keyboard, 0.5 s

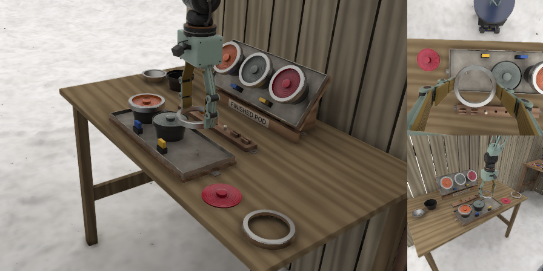R 8 545 1187, 2 100 0, -50 1 86, 125. Base. Camera 679, 2 46 89, 100 -5 0

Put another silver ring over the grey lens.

> a75 f1 w69 x10
